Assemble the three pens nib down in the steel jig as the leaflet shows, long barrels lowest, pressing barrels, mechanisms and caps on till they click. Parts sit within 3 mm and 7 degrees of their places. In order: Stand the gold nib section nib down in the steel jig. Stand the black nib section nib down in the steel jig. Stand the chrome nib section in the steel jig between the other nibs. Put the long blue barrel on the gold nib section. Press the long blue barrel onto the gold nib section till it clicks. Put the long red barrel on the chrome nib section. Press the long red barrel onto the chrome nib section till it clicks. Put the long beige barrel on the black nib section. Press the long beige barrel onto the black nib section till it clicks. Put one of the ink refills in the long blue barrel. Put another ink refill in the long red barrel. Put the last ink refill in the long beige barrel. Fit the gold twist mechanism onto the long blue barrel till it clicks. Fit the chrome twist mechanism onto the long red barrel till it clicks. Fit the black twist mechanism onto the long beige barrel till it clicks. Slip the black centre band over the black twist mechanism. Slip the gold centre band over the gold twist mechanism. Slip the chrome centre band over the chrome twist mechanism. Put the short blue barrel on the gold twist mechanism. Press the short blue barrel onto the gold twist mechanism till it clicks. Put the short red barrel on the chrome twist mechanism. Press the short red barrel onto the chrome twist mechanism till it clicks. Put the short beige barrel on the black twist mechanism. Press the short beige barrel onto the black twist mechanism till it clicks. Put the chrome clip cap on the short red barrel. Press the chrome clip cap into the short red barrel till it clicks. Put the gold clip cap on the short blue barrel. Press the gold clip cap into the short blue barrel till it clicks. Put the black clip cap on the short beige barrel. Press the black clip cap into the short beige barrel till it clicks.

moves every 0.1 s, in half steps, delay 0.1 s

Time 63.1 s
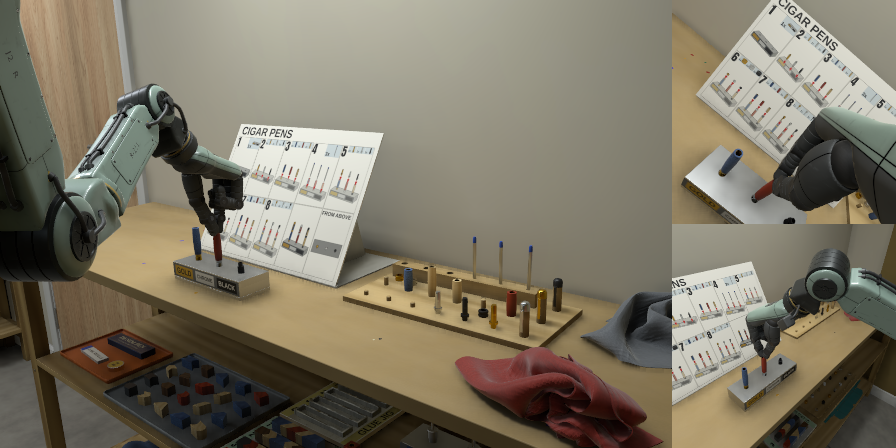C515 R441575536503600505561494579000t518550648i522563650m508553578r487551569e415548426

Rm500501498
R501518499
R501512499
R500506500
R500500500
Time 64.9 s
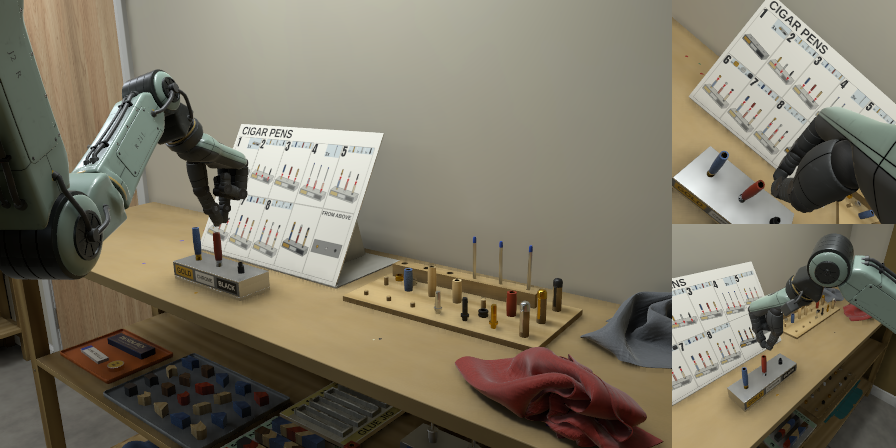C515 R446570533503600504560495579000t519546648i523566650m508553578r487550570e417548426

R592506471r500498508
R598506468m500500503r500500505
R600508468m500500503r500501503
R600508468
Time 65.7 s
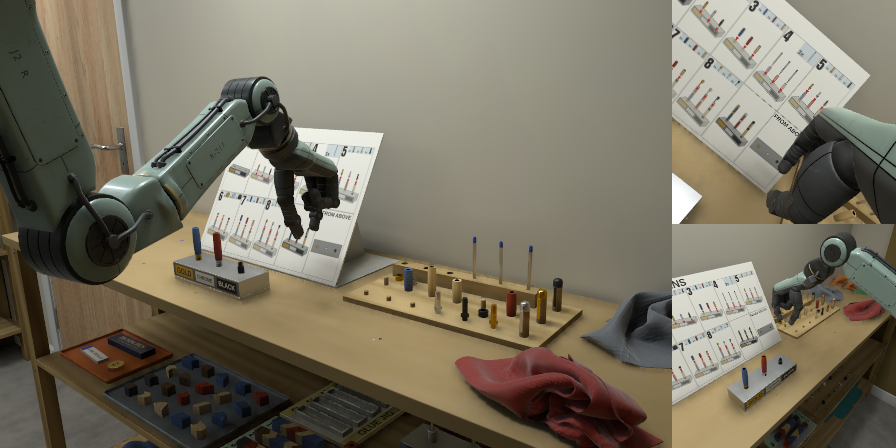C515 R492574519502600504560495580012t519534648i521579650m508553589r487548580e429547424

R600506468
R600506468
R600508468499502499500
R600506468
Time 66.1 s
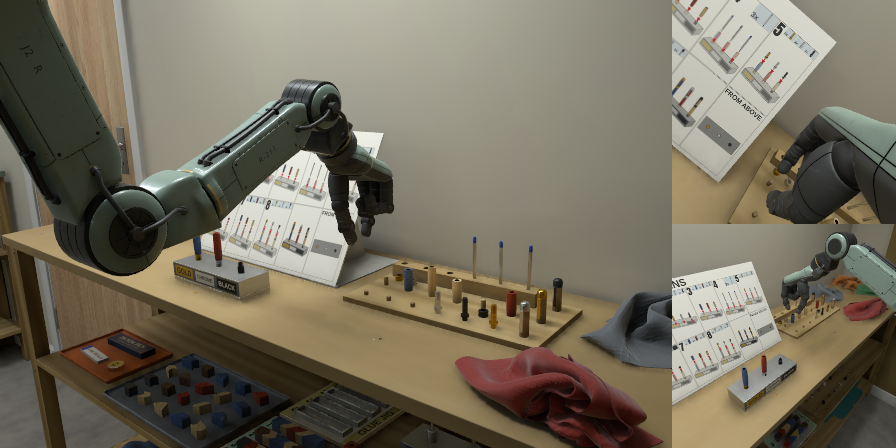C515 R515575511502600504561496579012t519534648i521579650m508553590r487548580e439544426

R598506468
R591508469
R572512476
R547516485
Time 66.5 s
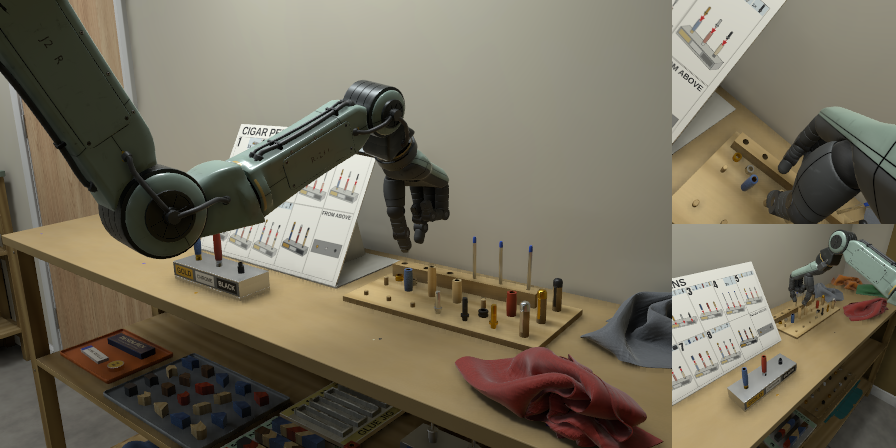C515 R533577505502600504561496579012t519534648i521579650m508553590r487548580e450540428

R523514492
hold
hold
hold
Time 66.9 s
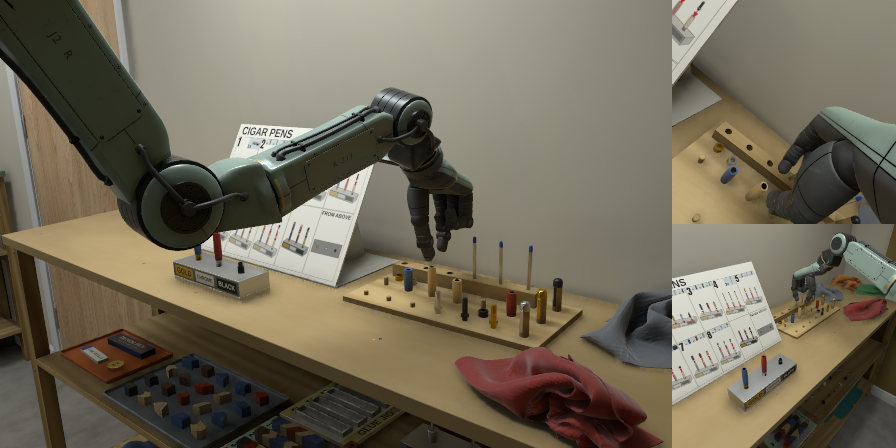C515 R537579504503600504561495579012t519534648i521579650m508553590r487548580e451540428

hold
R497514503
R494528506
R494534506
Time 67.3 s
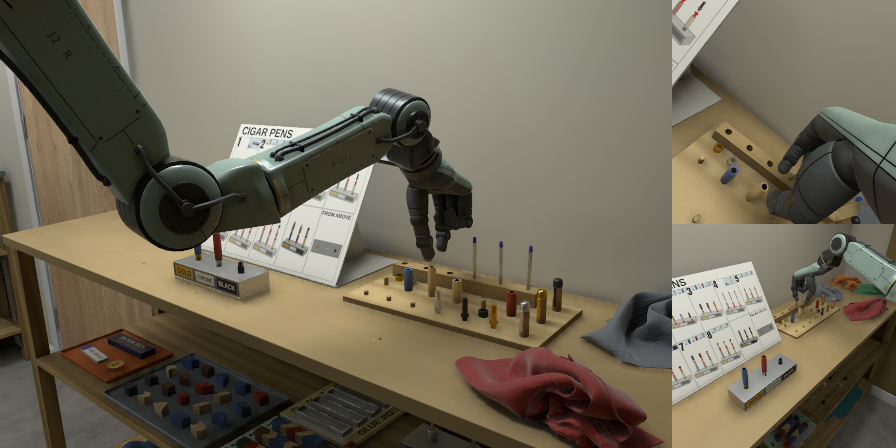C515 R537582504503600504561495579012t519534648i521579650m508553590r487548580e451540427

R496534504
R497532500
R499528499
R500516500
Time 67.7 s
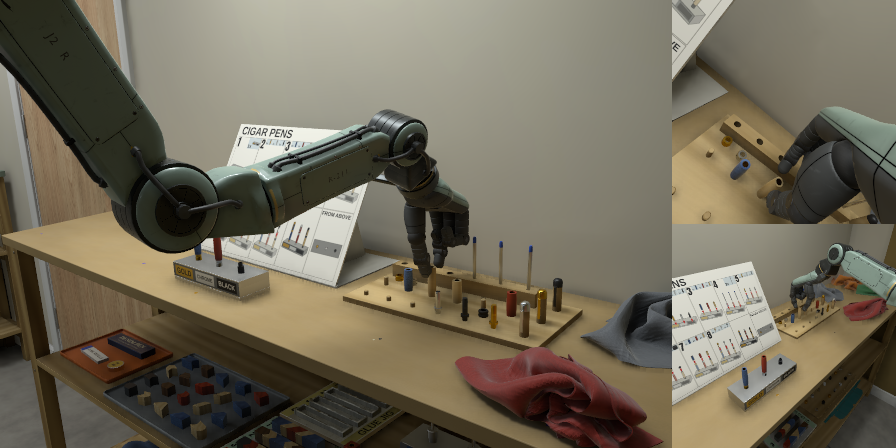C515 R536589505503600503561496579012t519534648i521579650m508553590r487548580e450540427

hold
hold
hold
Rt500502500i500497500
Rt500506500i500496500
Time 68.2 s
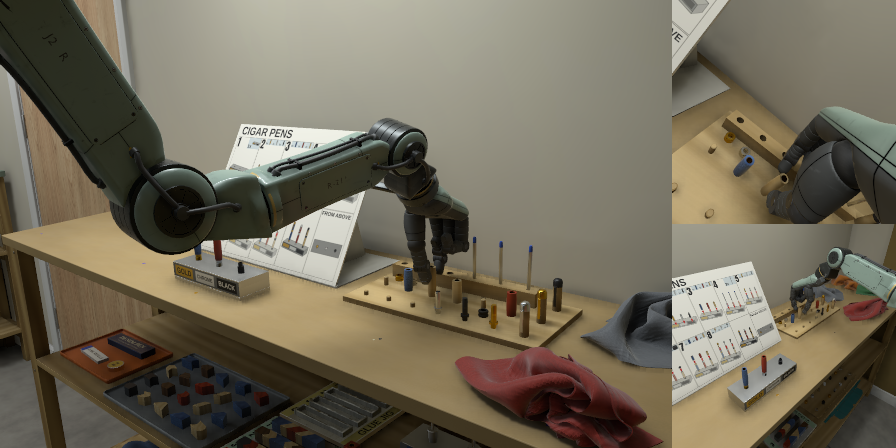C515 R536590505503600504561495579011t519535648i521577650m508553590r487548580e450540427

Rt500509500i500495500
Rt500503500i500495500
Rt500503500i500495500
Rt500500501i500498500
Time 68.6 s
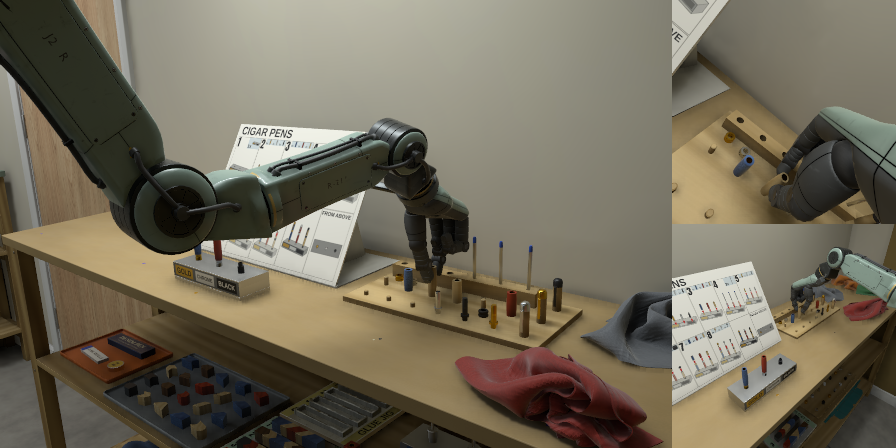C515 R536590505503600504561495579003t519540648i521572651m508553590r487548580e450540427

Rt501505499i501495498m500500499r500500499
Rt501510497i502490496m500499496r500500496
Rt502514495i503487495
Ri502487496m500500496r500500496
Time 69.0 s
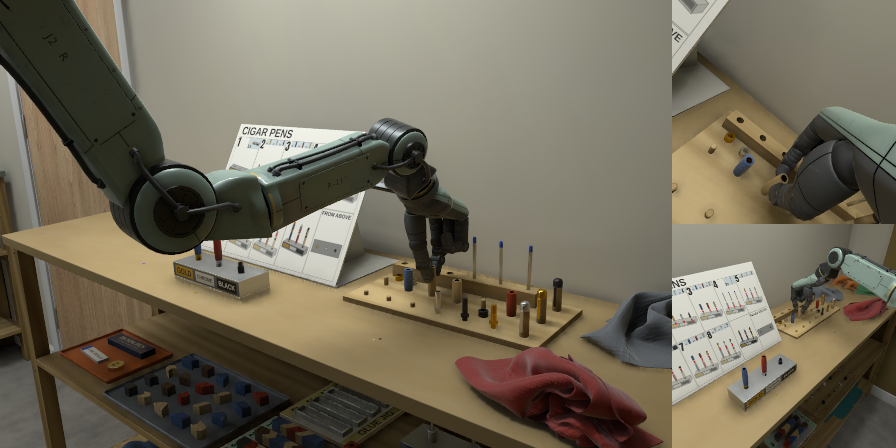C515 R536590505503600504561495579000t519543648i522570649m508552586r487548576e450540427

R500492500t502513496m500500496r500500497
R500476500i501487496m500500496r500500497
R490464501m500500496r500501497
R470462501m500500496r500501497
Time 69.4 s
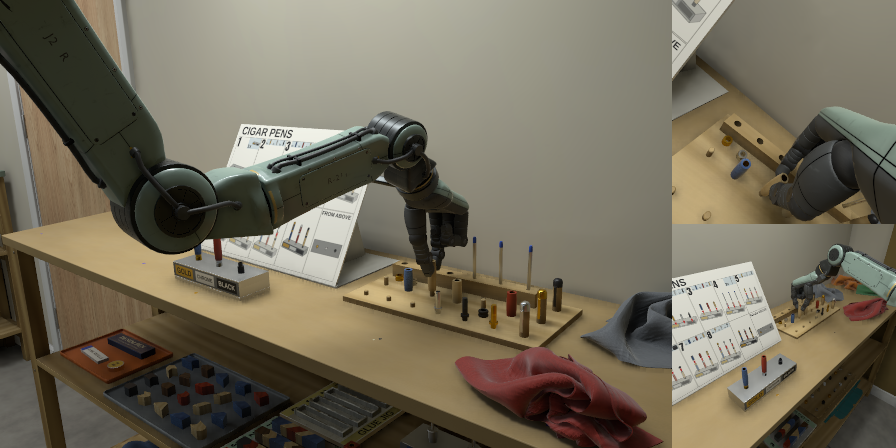C515 R535585505503600504561495579000t519542648i522570650m508552582r487548573e449541427

R445468504
R419476507m500500496r500501497
R402484510499498501500
R398488511
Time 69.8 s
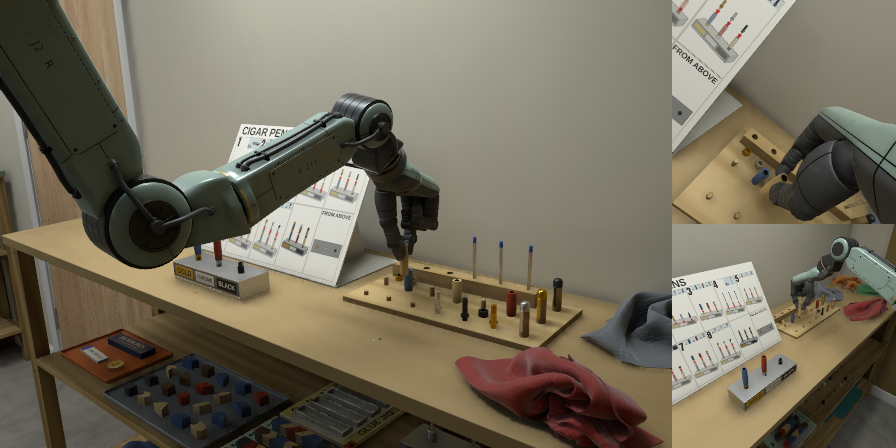C515 R519580507503600504561495579000t519542648i522570650m508552577r487550569e439545424

R398488514m500502499r500501498
R398488517
R400488518
R400488521
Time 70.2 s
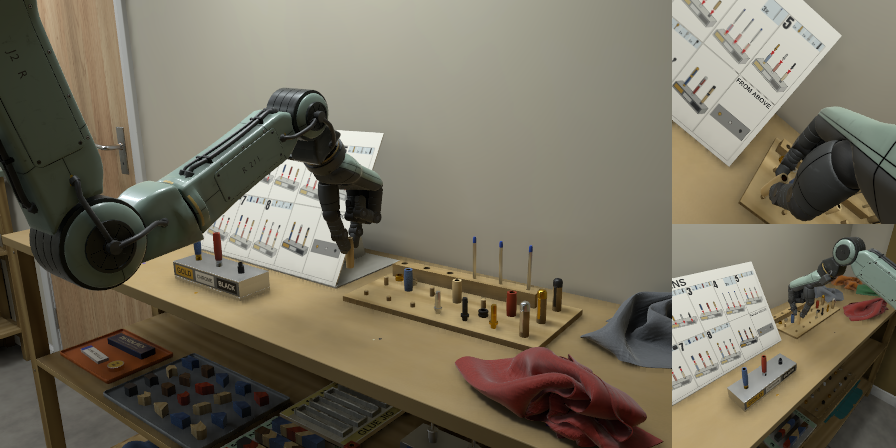C515 R497577510503600503561495579000t519543648i522570650m508554576r487551567e427548419

R401486525
R402486529
R404486531
R404488534
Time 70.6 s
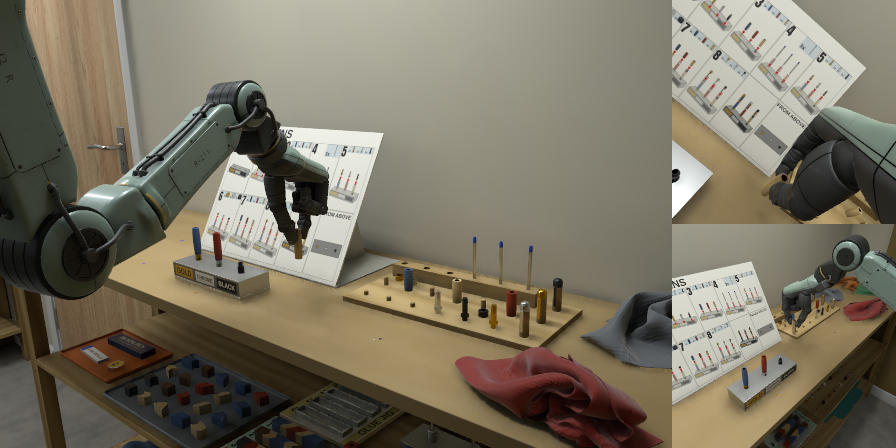C515 R475573516503600503561495579000t519543648i522570650m508554576r487551567e421550417

R408488535
R415490534
R432496528
R456506518
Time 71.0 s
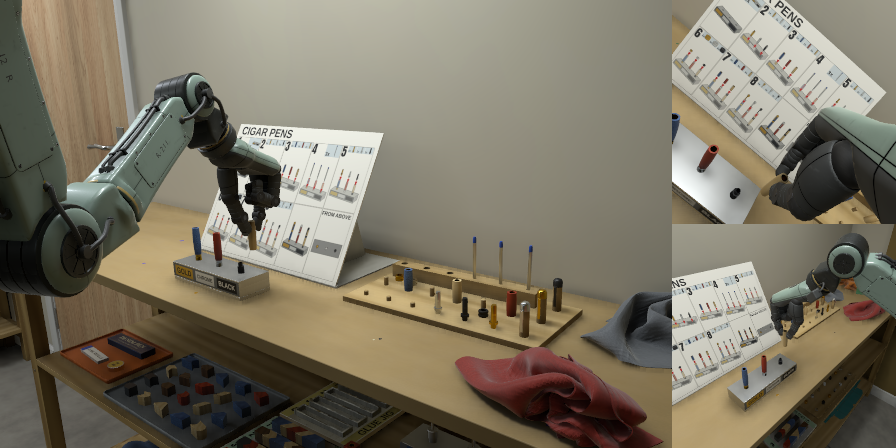C515 R456571523503600503561495579000t519543648i522570650m508554576r487551567e417550419

R480510508
R494506503
R500502500
hold
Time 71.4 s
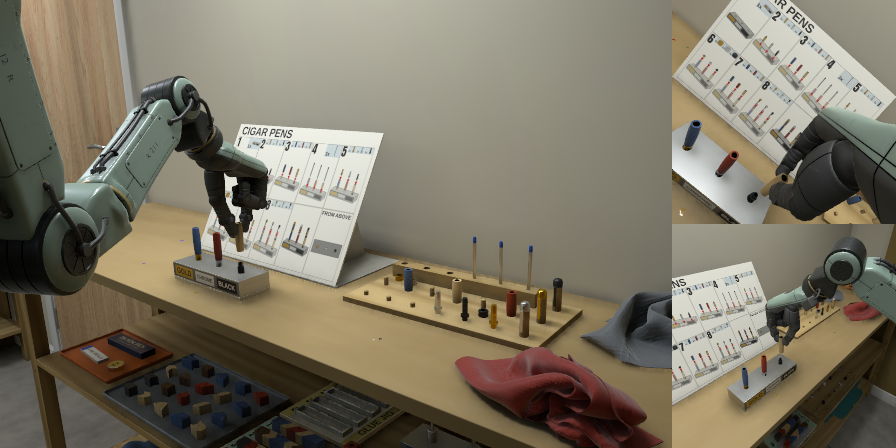C515 R453573524503600503560496580000t519543648i522570650m508554576r487551567e417549419

hold
R497508500
R497516500503500500500
R497518500504500499500
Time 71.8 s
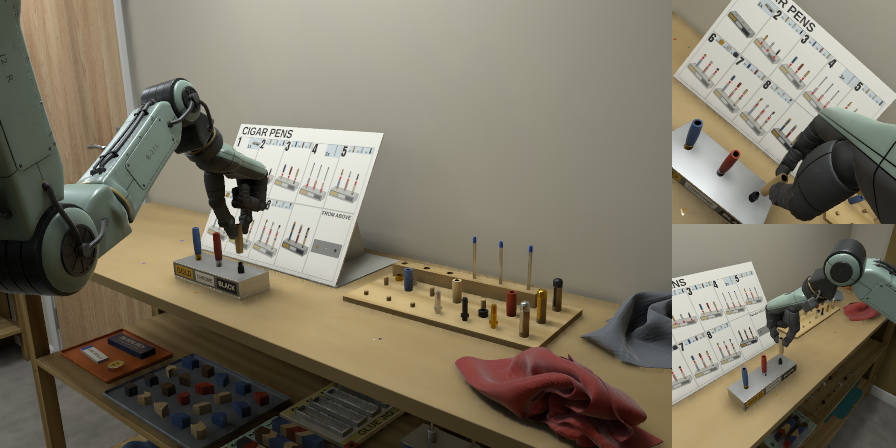C515 R453575525503600504560495580000t519543648i522570650m508554576r487551567e416550418

R497516500
R499514501
R500510500
R500508500
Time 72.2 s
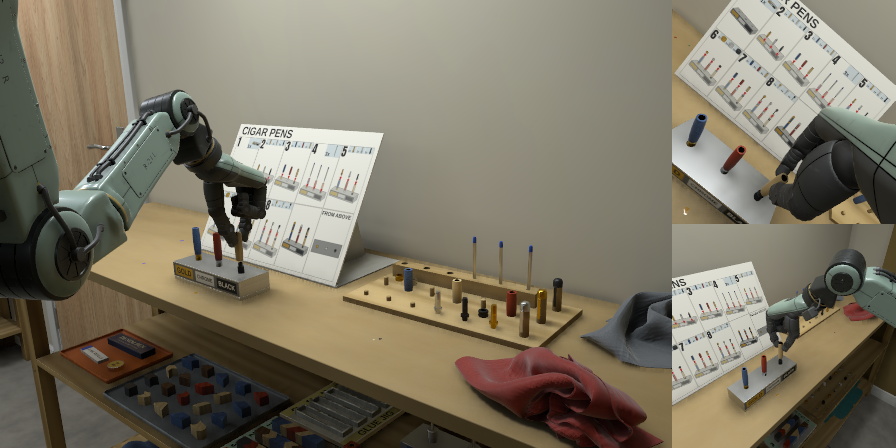C515 R453578525503600505560494580000t519543648i522570650m508554576r487551567e416550416

R500508500
R500508500
R501508499
R501508499
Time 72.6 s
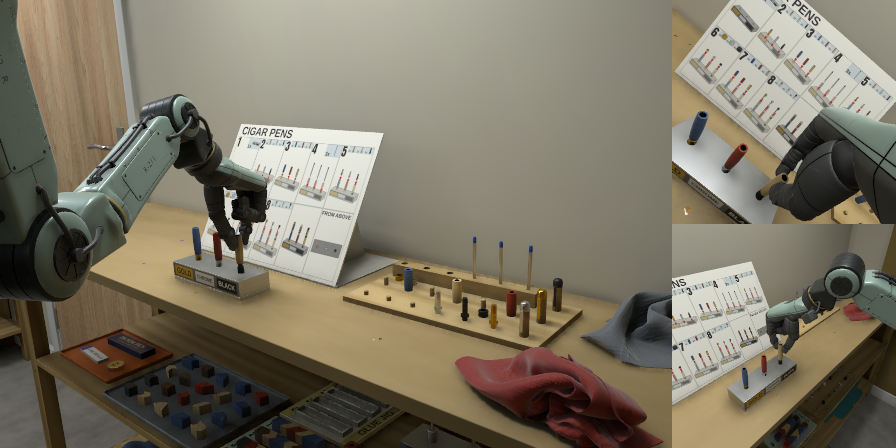C515 R453579525503600505560494579000t519543648i522570650m508554576r487551567e416550416

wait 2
Rt502510497i502491497r500501500
Rt501503499i501497499r500501500
Rt500499500i500501500r500499500
Rr500499500
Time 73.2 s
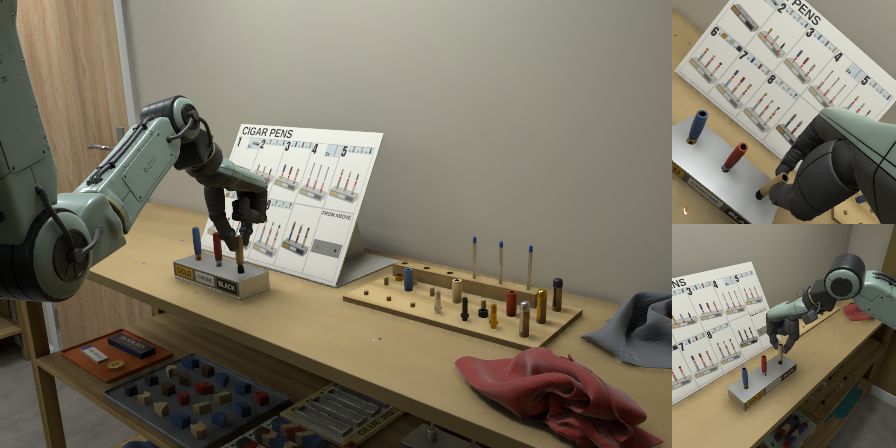C515 R453579525503600505560494579001t519542648i522570650m508554576r487552567e416550416

Rt500499500
Rt500499500i499501500
Rt500497500i499503500
Rt500496500i499504500
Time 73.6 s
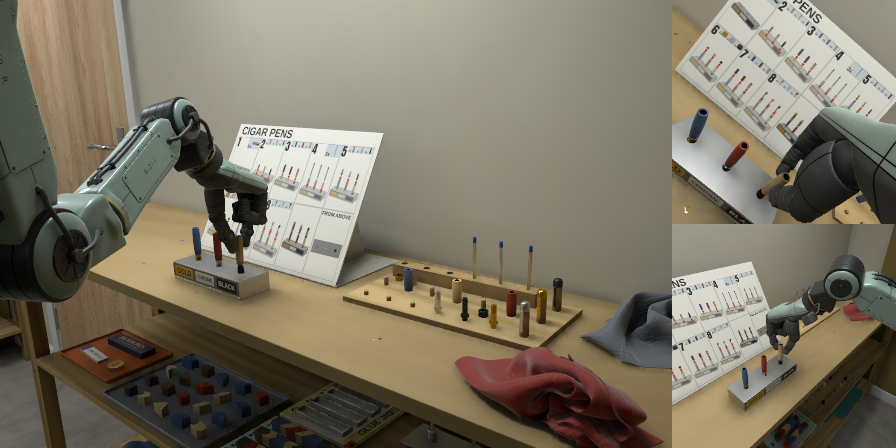C515 R453580525503600505560494579004t519540648i521572650m508554576r487551567e416550416

Rt500497500m500499502r500500502
Ri500502500m500501504r500499506
R500498500t501499500m500500506r500499508
R500488500i500501500m500496507r500499507
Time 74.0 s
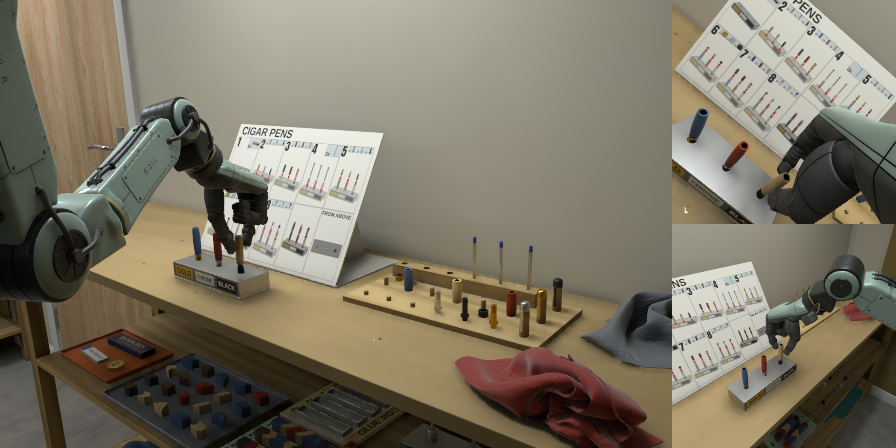C515 R453580525503600505560494579009t519537648i521576650m508554580r487550573e416550416

R500478500m500498508r500499506
R500472500r500499504
R500470500t500499501m499501504
R499474499r500500501
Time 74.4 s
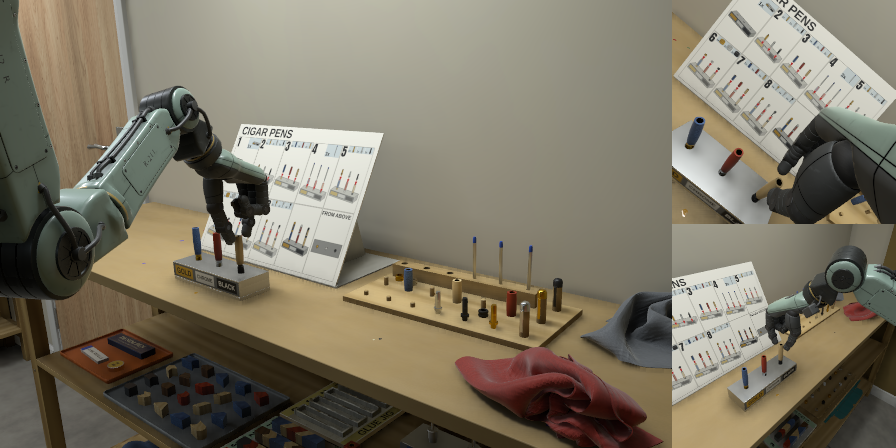C515 R453574525503600505560494579009t520536648i521577650m508552588r487548579e416550417

R500478500r500500501
R500488500
hold
hold
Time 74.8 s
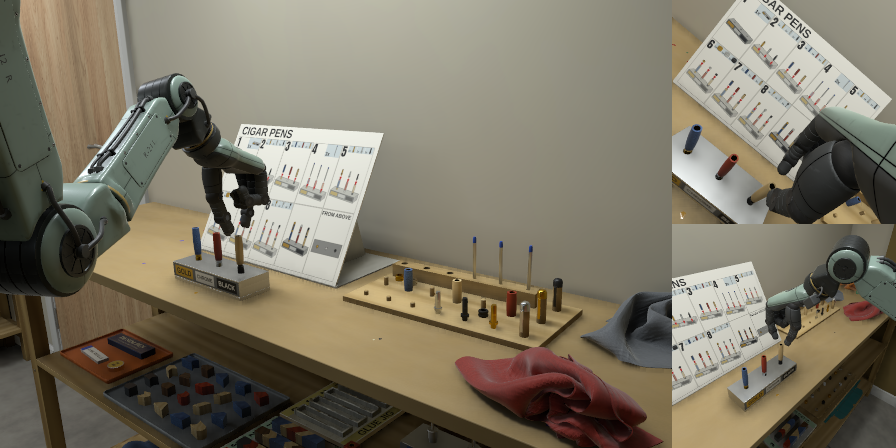C515 R453571525503600505560494579009t519535649i521577650m508552589r487548580e417550418

Rt500503500i500498500
Rt500506500i500495500
Rt500506500
Rt500506500i501495500
Rt500505500i501495500
Rt500505500i501495500
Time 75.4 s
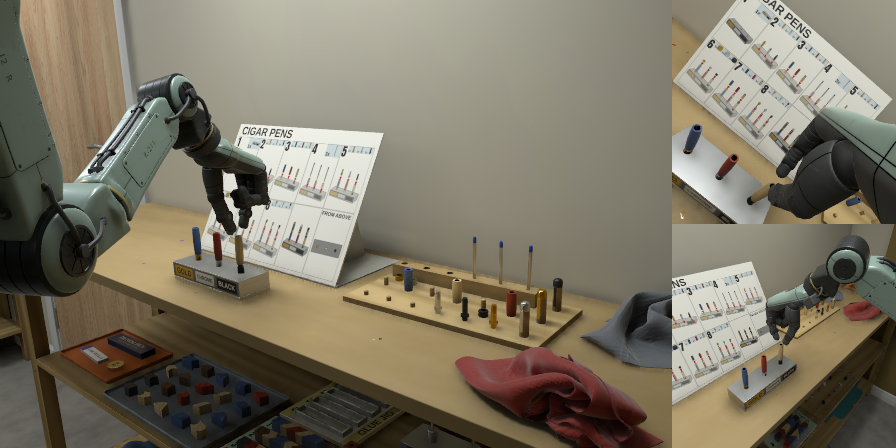C515 R453571525503600505560494580000t520543649i522571650m507552589r487548580e417550418

Rt500506500i500495500
Rt500506499i500495500
Ri501495500
R501506501t500505499i501495499r500500499
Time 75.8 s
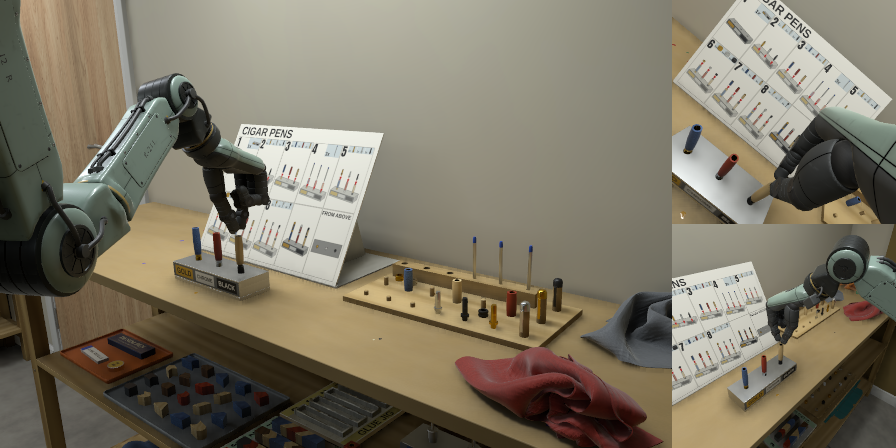C515 R453571525503600505560494580000t520549649i522566651m507552589r487548580e417550418

R503514500t500505499i501495498m501500497r500500497
R503516500i500495498m501500496r500500496
R500512500r500500496
R500506500m500500497r500501497
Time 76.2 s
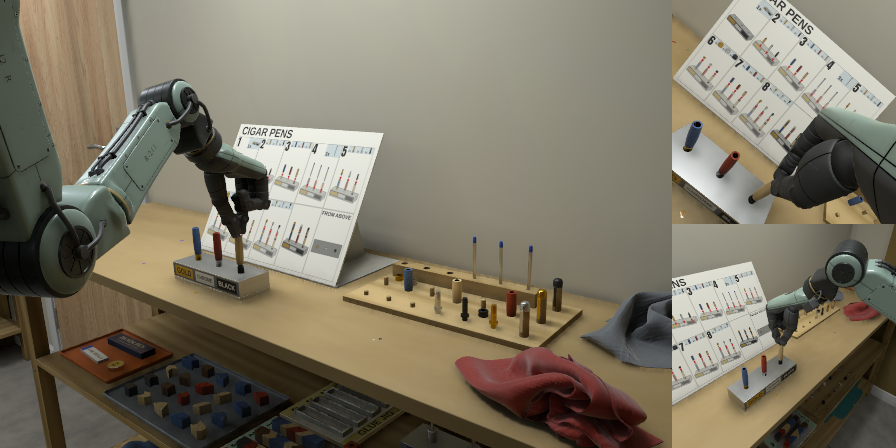C515 R453574525503600505560494579000t519550649i522565651m508552586r487548576e416550418

R497508500t501506498i501493498
R499514501t501510496i502489496m500500497r500501498
R500518500t501512496i502487496m500500496r500501497
R499522499i502487495r500501497
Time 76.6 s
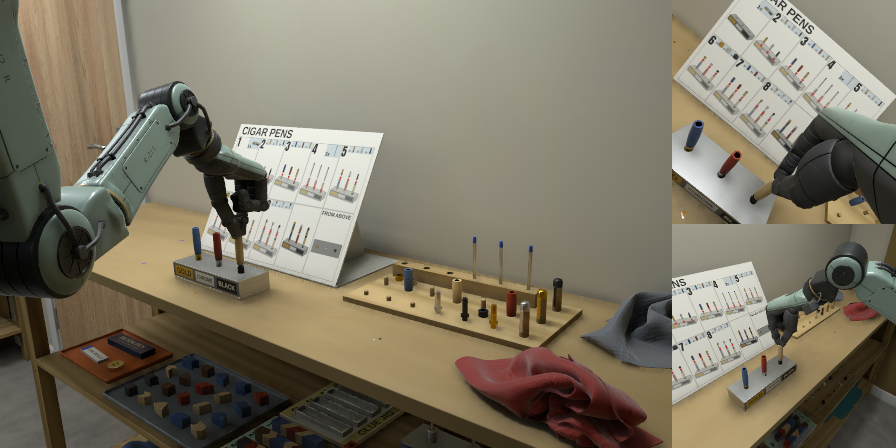C515 R453575525503600505560494579000t519552648i522565651m508552582r487550573e416550417

R499524499497500500500m500500496r500501497
R500522497r500501497
R500520497m500501497r500501497
hold
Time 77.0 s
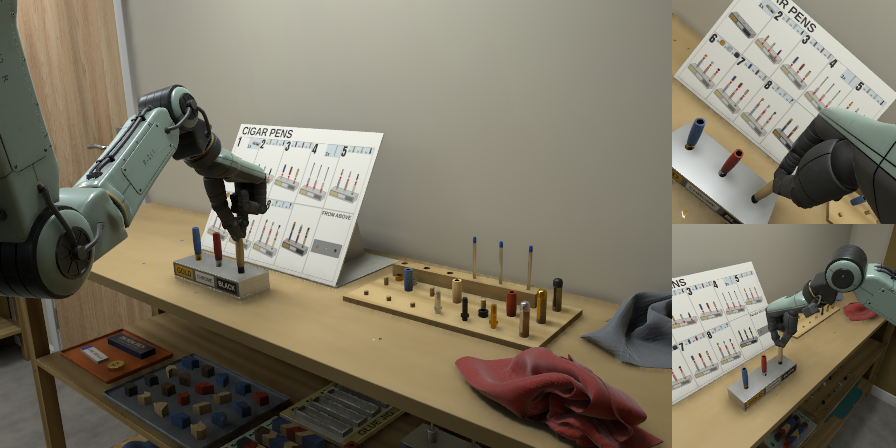C515 R453575525504600505560494580000t518552648i522565651m508552578r487551569e416550417

Rm500501498
R501514499m500501499
R501510499
R501504501
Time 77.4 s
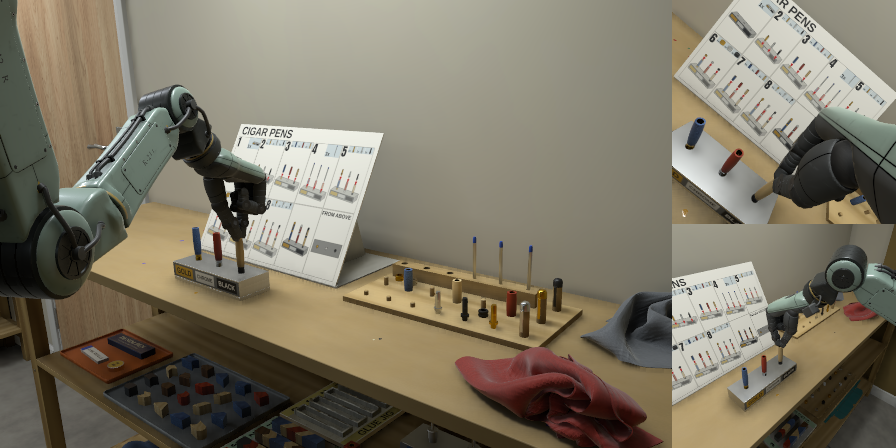C515 R453575525504600505560494580000t518552648i522565651m508554576r487552568e416550417

R501496501
R500488500
R501480499t502511496
R504478496
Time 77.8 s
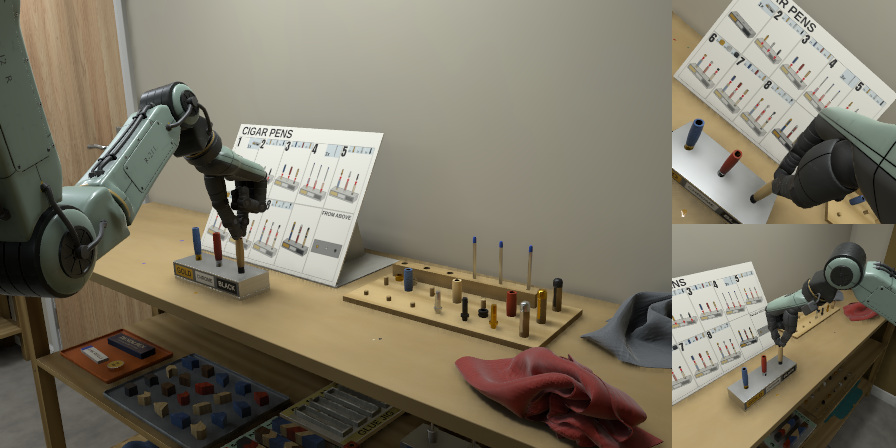C515 R453574525503600504560495580000t519551648i522565650m508554576r487552568e417550418

R508480494
R506488494
R501496499
hold
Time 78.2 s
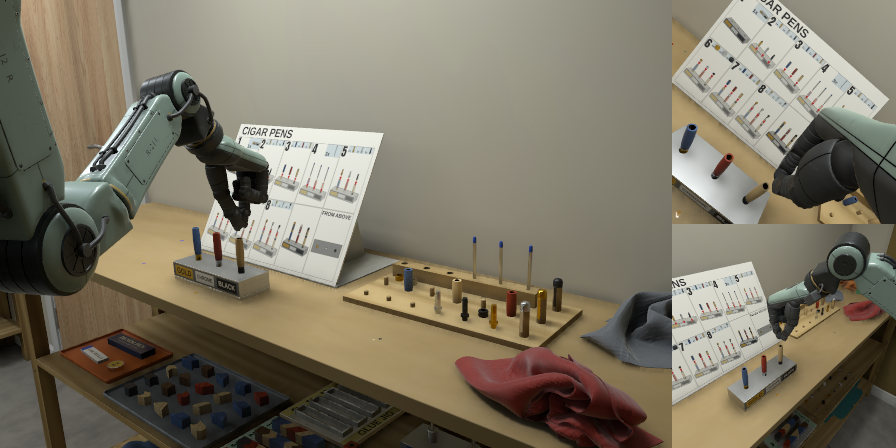C515 R454570524503600504560495580000t519552648i522565650m508554576r487552568e417550419

Rt502508498i502490497m500501498r500501498
R503500500t501503499i501495499
R520500497t501499499i501499499m500499502r500499502
R541498493t500492500i499505500m500499507r500496508
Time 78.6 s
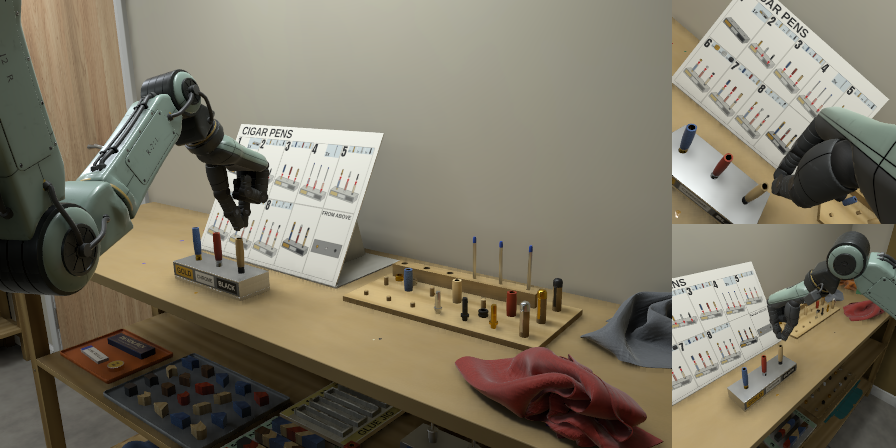C515 R456570524503600504560495580000t519550649i522565651m508555575r487552567e417549419

R568496489t500488500i499510500m500499510r500498508
R589496485t500489500m500499507r500497508
R602496483i499506500m500500504r500499507
R606496482m500500503
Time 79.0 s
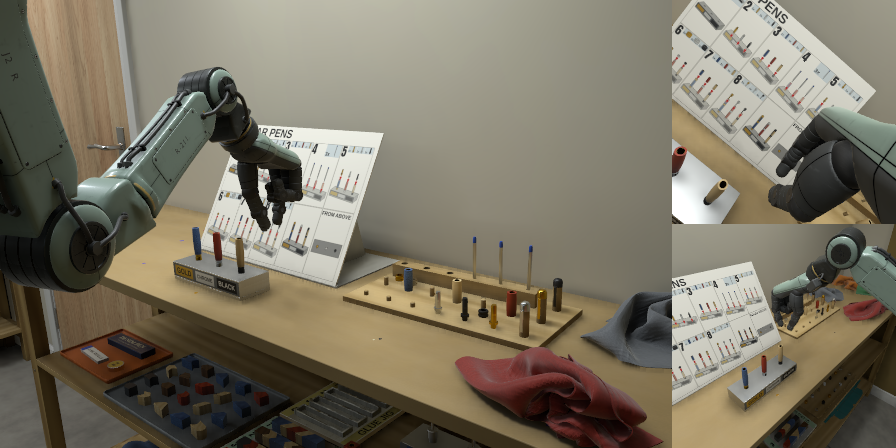C515 R474569521503600504560495580006t519538648i521574651m508553585r487548578e423549421

R608494483
R608494483m500500503
R606494482
R606496482t500501500m500500502
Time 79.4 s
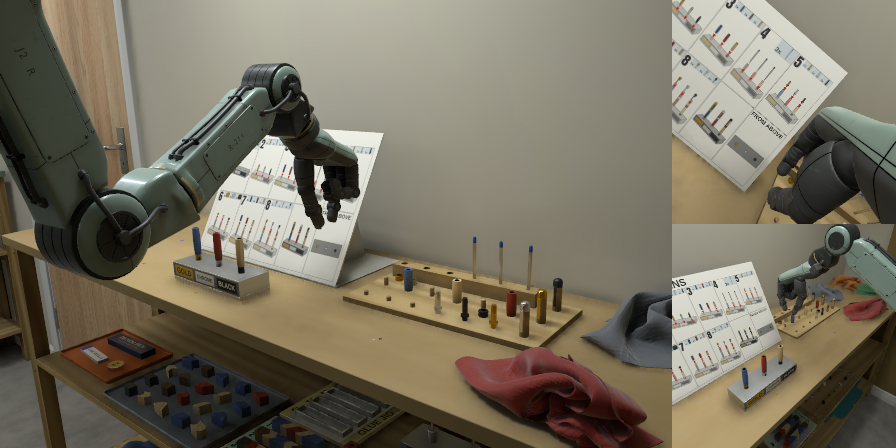C515 R498568517503600504560495580007t519538648i521575651m508553588r487548580e432546426

R608496480
R606494482m499499501
R608494483
R608494483
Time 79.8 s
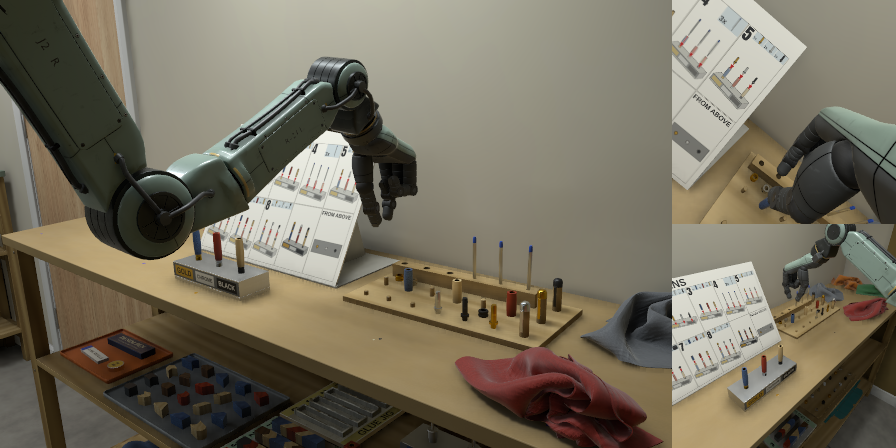C515 R522567513503600504560495580006t519539648i521575651m508552589r487548580e446541430

R606494482
R606494482
R602496483
R591498486
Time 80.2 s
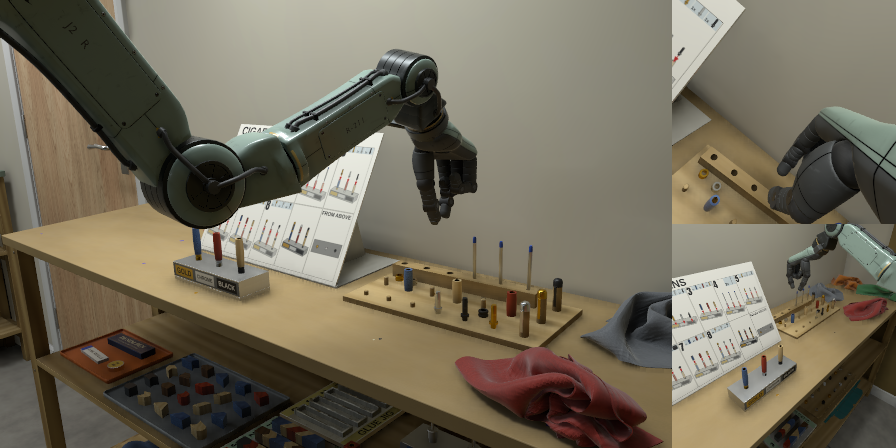C515 R548566509503600504560495580006t519539648i521575651m507552589r487548580e461533434

R564506490
R537512494
R514510497
hold
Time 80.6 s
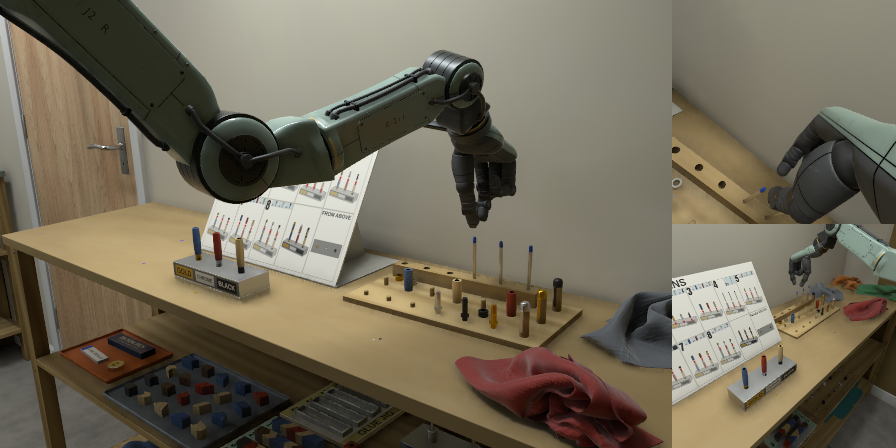C515 R556568507503600504560495580006t519539648i521575651m507552589r487548580e468528434

hold
R499500501500500500500
hold
R499502501
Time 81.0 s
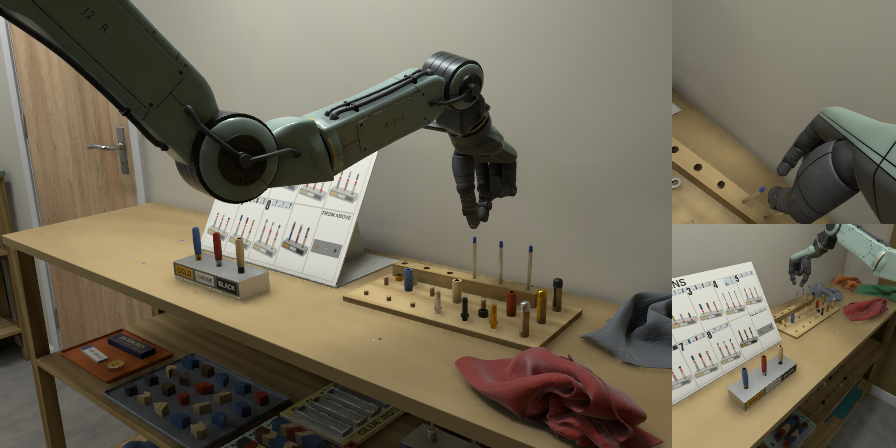C515 R556568507503600504560495580006t519539648i521575651m507552589r487548580e467528434

R496512501
R493524501
R494532503
R497532503
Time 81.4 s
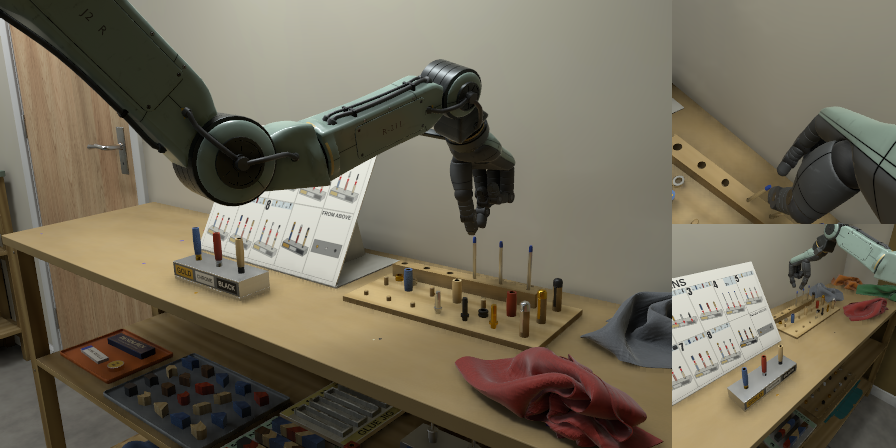C515 R555573508503600504560495580006t519539648i521575651m507552589r487548580e466529434

R499530501
R499524499
R499514499
hold
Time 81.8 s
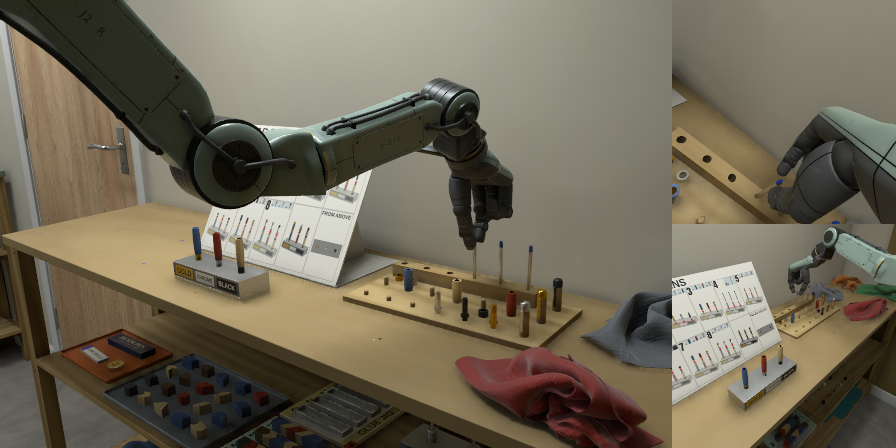C515 R554578508503600504560495580006t519539648i521575651m507552589r487548580e465530434

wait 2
Rt500502501i500497500
Rt500503500i500495500
R501500499t500504500
Rt500505500i501495500
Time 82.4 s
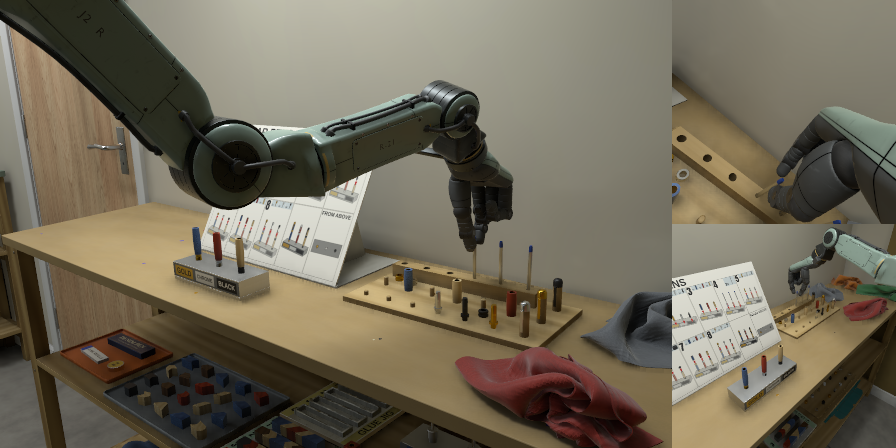C515 R555578508503600504560495580001t519541648i521571651m507552589r487548580e465530434

Ri501495500
Rt500504500i501495500
Rt500504500i500495500
Rt500501499i500498499
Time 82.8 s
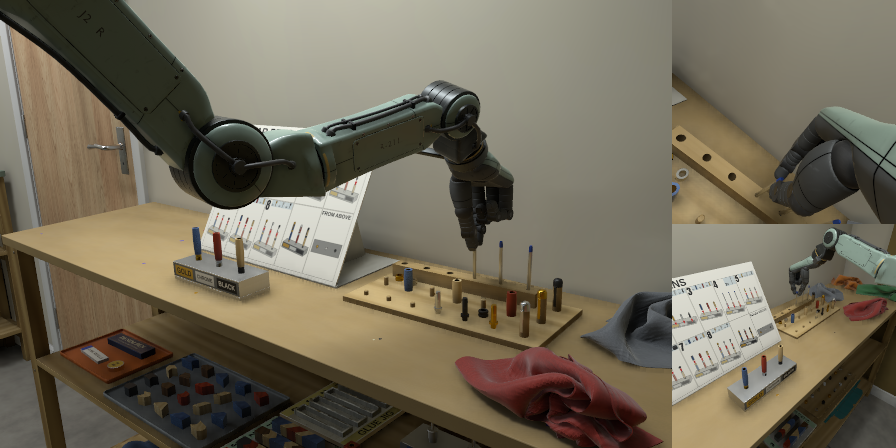C515 R555578508503600504560495580000t519545649i522567651m507552589r487548580e466530434

Rt501504498i501494497m501500499r500501498
R500500500t501506498i502492497m501500496r500500496
R500490500t501508498
R500474500t501509498i501493498m500500496r500500496
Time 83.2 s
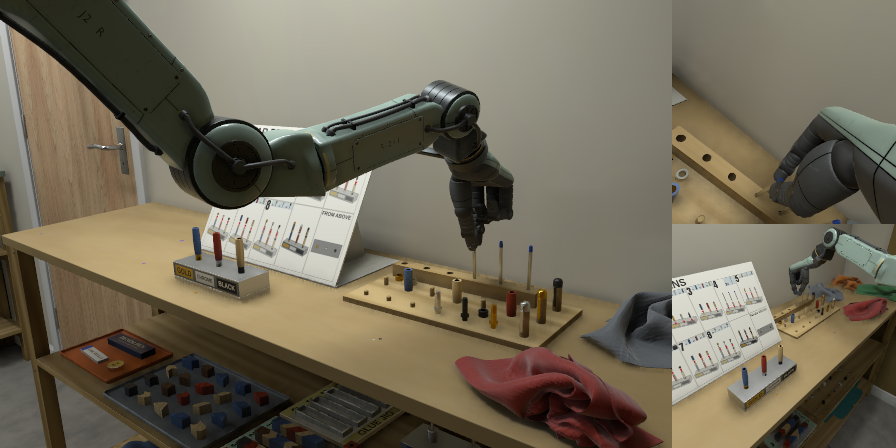C515 R555577508503600504560495580000t520545648i523565651m508552586r487548577e466530434

R496462501m500500496r500500497
R489456503t501507498i501491497m500500496r500500497
R467460510m500500496r500501497
R435470520
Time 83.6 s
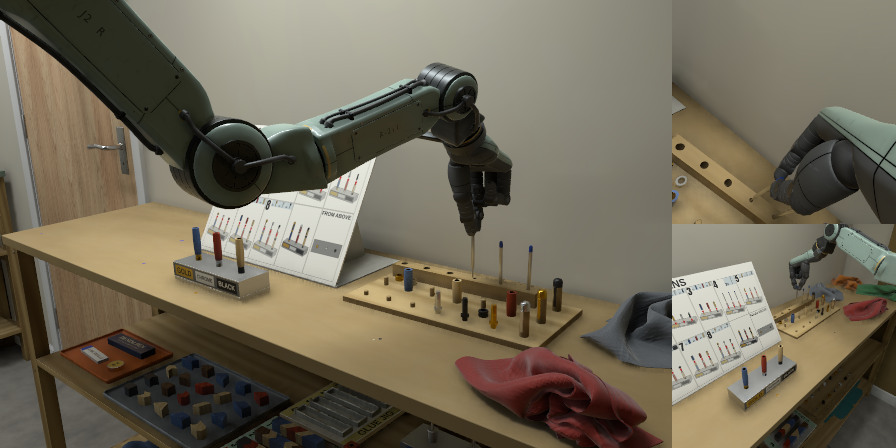C515 R551568509503600505560494580000t519546648i522565651m508552581r487549573e464531434

R411480527m500500496r500501497
R401484531
R398484531m500501498r500501498
R398486531
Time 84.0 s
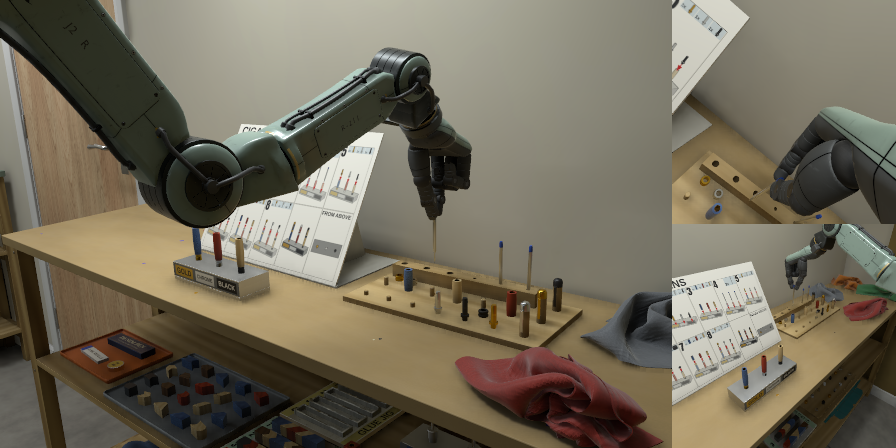C515 R530564515504600505560494579000t519546649i522565651m508553577r487550570e452537434

R398486531m500501499r500502498
R400486532499500501500
R398486534
R397486532
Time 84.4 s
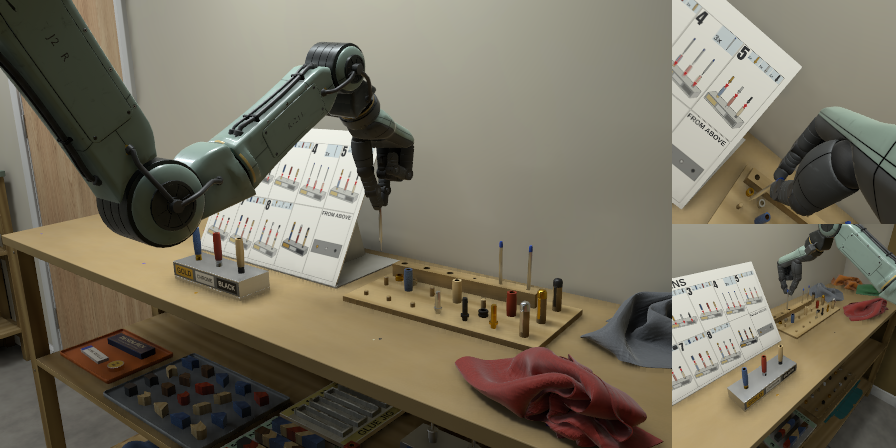C515 R508561522504600504561494579000t519546649i522565651m508554577r487552568e440542434

R398486531
R400486529
R400486529
R400484532
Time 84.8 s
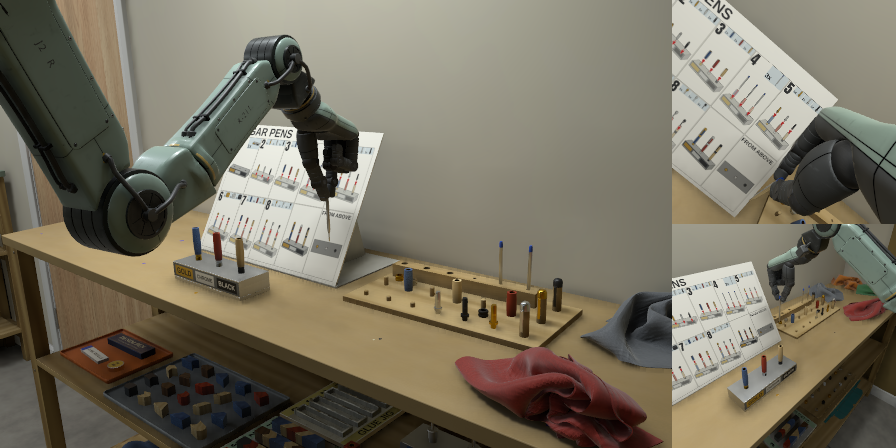C515 R485557529504600504561494579000t519546649i522565651m508554577r487552568e431544434

R400484532
R398486531
R398486531
R400486529
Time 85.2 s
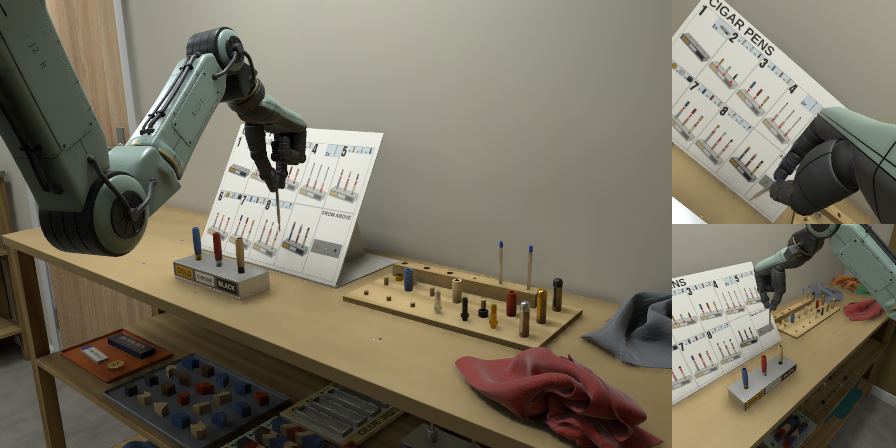C515 R465554535504600504561495579000t519546649i522565651m508554577r487552568e424544437

R400484529
R398484531
R401486531
R408488529
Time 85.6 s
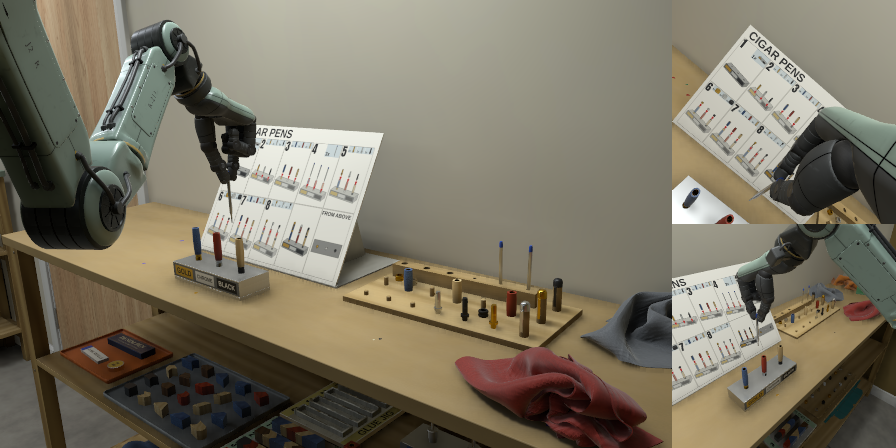C515 R443551542504600504561495579000t519546649i522565651m508554577r487552568e416542442

R426496522
R452506514
R476510507
hold
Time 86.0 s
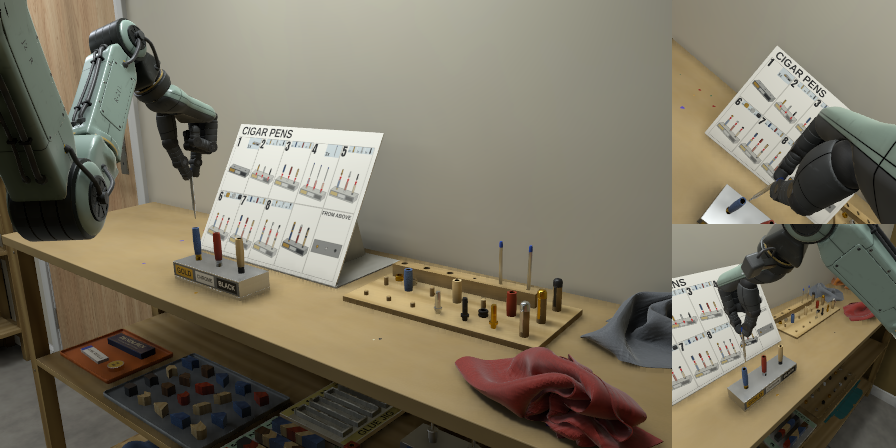C515 R428551546504600504561495579000t519546649i522565651m508554577r487552568e412541445

hold
hold
R504508501
R507516501
